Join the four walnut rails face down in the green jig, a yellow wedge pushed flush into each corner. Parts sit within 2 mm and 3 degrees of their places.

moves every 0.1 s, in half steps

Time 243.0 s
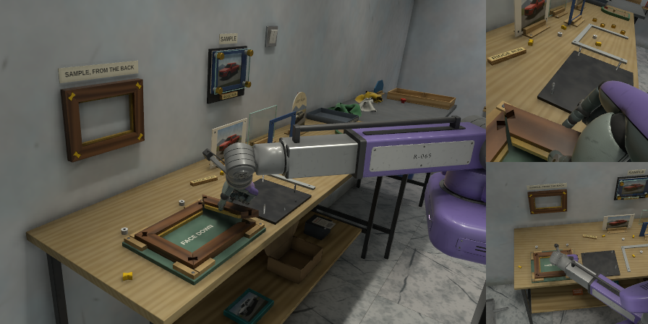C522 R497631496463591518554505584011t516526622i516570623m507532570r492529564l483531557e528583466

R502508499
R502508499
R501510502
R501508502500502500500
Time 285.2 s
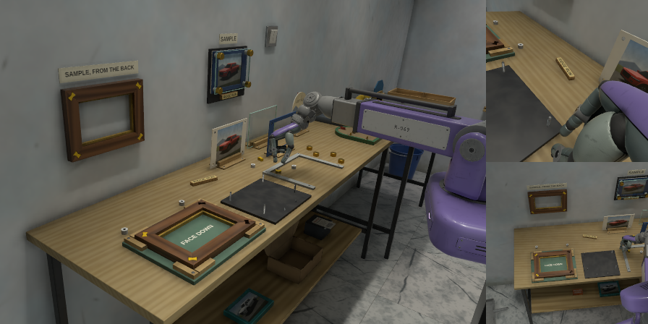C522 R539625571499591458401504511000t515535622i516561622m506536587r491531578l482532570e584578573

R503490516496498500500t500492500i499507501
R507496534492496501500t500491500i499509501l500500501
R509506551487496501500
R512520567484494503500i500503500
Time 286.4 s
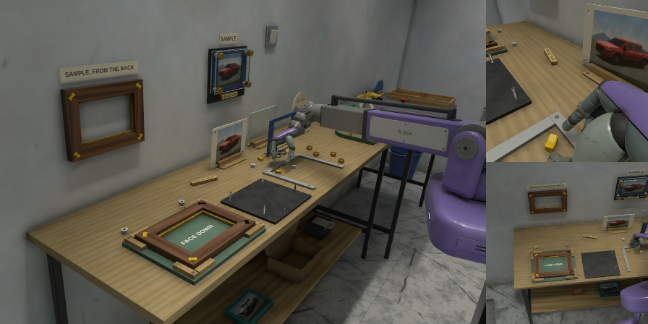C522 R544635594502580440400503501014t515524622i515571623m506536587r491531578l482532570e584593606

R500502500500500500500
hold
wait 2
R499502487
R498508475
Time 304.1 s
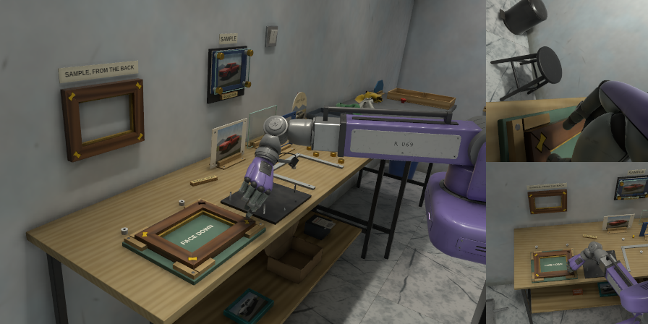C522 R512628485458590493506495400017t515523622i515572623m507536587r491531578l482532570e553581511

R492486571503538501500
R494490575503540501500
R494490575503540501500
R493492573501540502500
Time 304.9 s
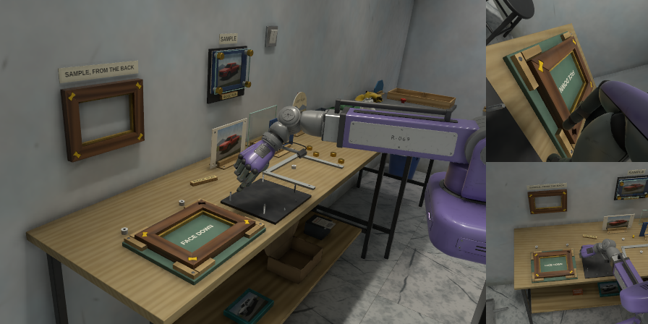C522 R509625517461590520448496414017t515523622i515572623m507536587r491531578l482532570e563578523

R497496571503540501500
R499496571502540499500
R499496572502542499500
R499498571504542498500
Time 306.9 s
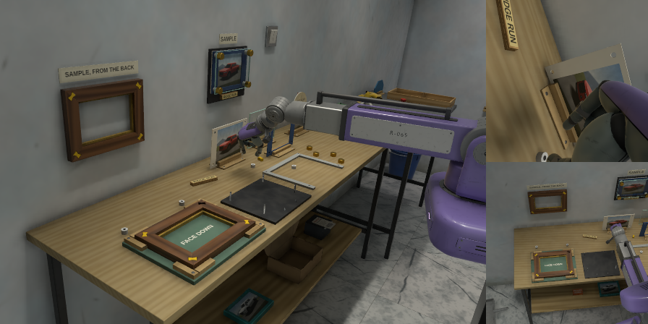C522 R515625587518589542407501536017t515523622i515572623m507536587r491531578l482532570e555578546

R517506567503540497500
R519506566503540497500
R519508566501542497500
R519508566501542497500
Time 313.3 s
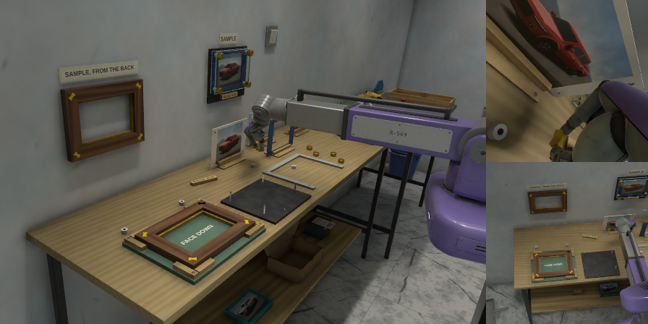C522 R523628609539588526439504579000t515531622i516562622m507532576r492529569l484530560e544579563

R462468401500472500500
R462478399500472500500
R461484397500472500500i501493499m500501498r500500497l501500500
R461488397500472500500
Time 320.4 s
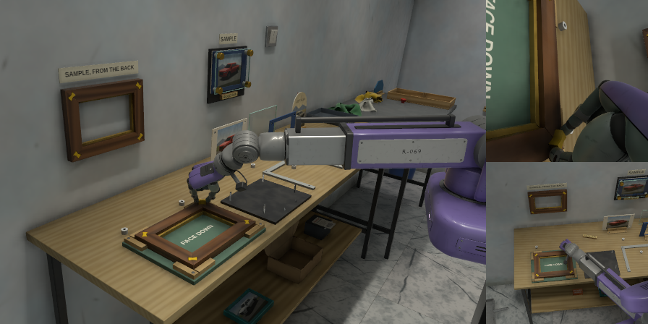C522 R479634507498588547401504488003t515530622i516563622m507533574r492529567l483530559e532584490

R503496501t500499500i500501500r500500499l501500500
R503494501t500499500i500501500r500500499l501500500
Rt500496500i499504501
Rt500493500i499508501m500500504r500500503l500500502
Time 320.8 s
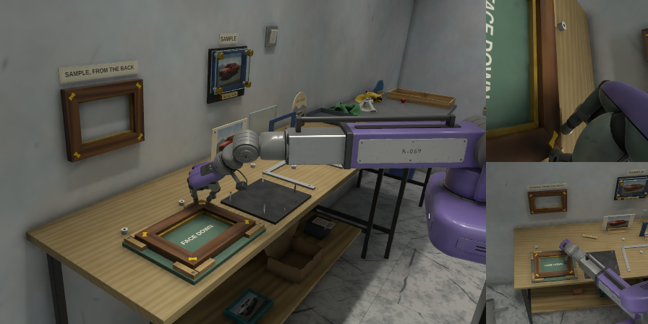C522 R479633507498588547401504488007t515527622i515565623m507533574r492529567l483530559e532584490

Rm500502508r499501507l500501508
Rt500497500i500505500m500502506r499501507
Rm500502505r499501507l500501504
Rr500501503l500501502
Rm499501506r500501503l500501502
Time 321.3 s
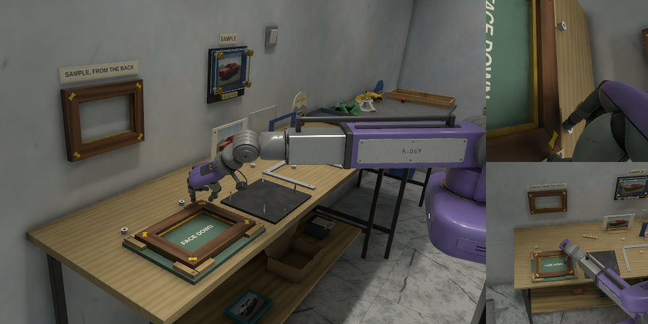C522 R479633507498588547401504488016t515523622i515572623m507535581r491530576l482531566e532584490

Rl500501505
R496496500499502503500m500501503
R487492499499500507500m500501501l500501502
R479490498499500512500l500500501
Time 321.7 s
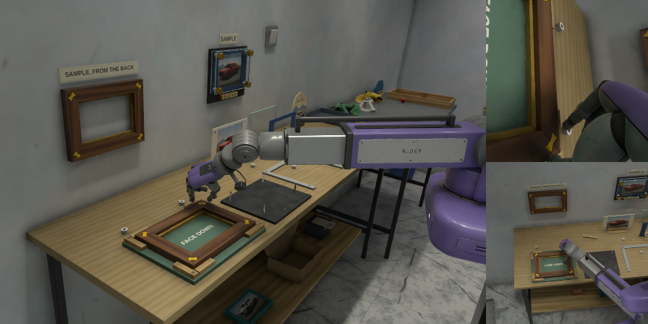C522 R478633507497588547401502489016t515523622i515572623m506536586r491532578l482532570e532584490

R477494497499500513500l500500501
R479500498499500512500
R488506499
R498510501
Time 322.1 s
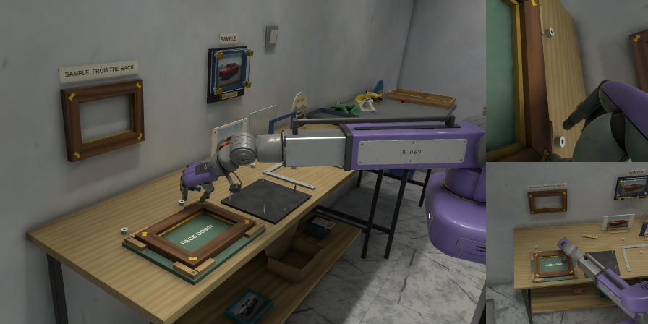C522 R473633506490588546401495489017t515523622i515572623m506536587r491532578l482532570e530586490

R501510502501500502500
R503506501
R501502502
R501498502t503500500
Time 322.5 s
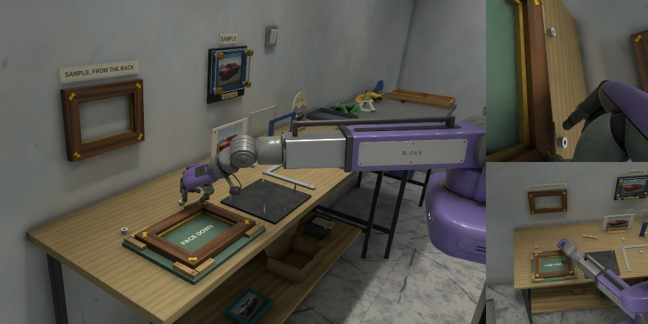C522 R473634506490588547401495489016t513523622i515572623m506536587r491532578l482532570e530587489

R502492504
Rt504500500
R503494501t502500500
hold
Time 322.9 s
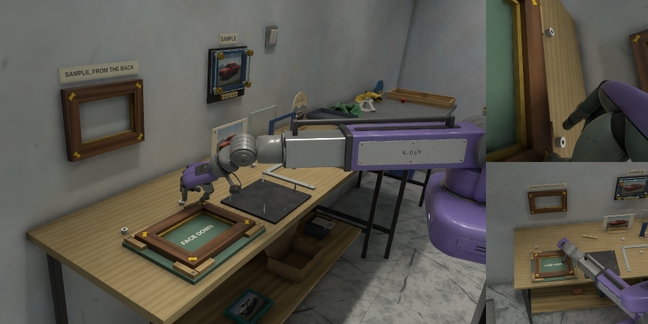C522 R473633506490588546401495489016t516523622i515572623m506536587r491532578l482532570e531586489

Rt499500500
R501496502
hold
hold
R507484501
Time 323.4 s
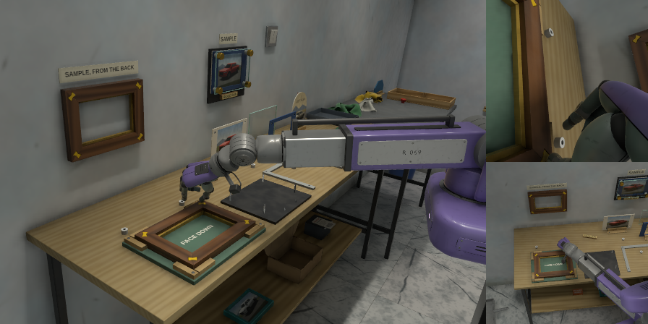C522 R473633506490588546401495489016t515523622i515572623m506536587r491532578l482532570e531586489

R513468501
R526448499t500497500i500503500
R536434497t500493500i500507500
R550418495t500490500i500510500
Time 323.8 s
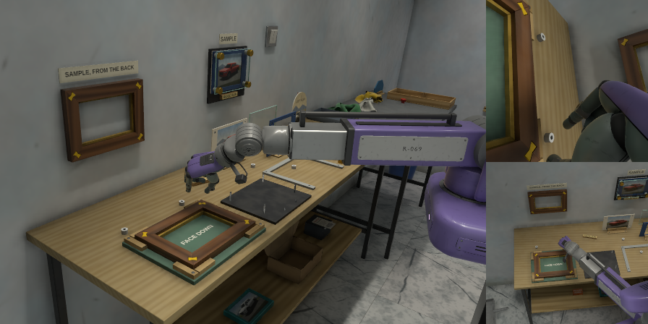C522 R477624506490588546401494489020t515520622i515575623m506536587r491532578l482532570e535578489

R559410496t500489500i500511499
R557414496t500489500i500511499
R549428498t500489500i500510498
R540442497t500489500i500510498
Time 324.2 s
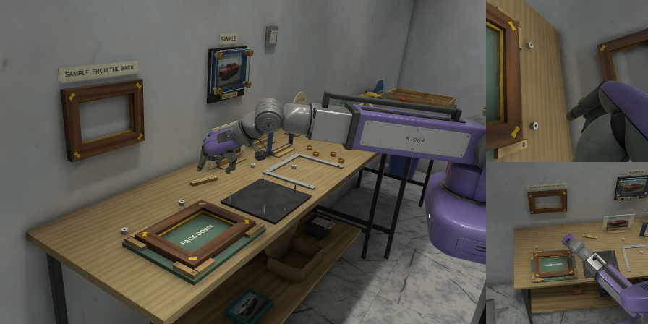C522 R488607505490588546401494489041t515507622i515589622m506536587r491532578l482532570e546565488

R532456499t500489500i500510498
R522470499t499489500i500510498
R513480501t500490500i501508498
R507490501i500505498
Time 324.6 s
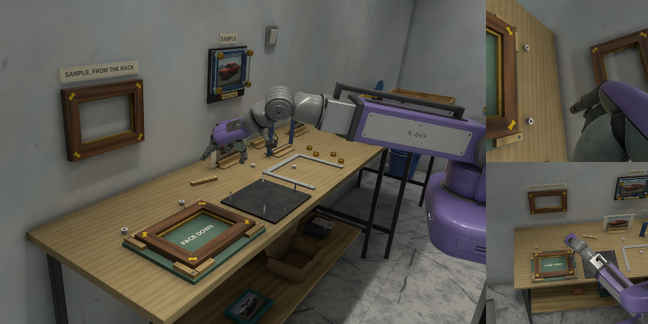C522 R493601504490588546401494489059t515495622i515600620m506536587r491532578l482532570e550560487

hold
hold
hold
hold
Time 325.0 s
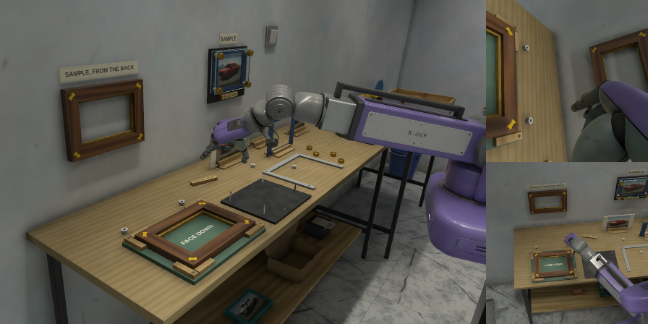C522 R493600504490588546401495489065t515490622i515603619m506536587r491532578l482532570e550559487

hold
hold
hold
hold
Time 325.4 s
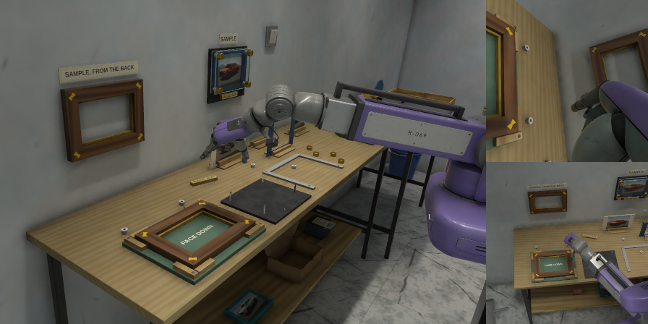C522 R493600504490588546401495489065t515490622i515603619m506536587r491532578l482532570e550559487

done
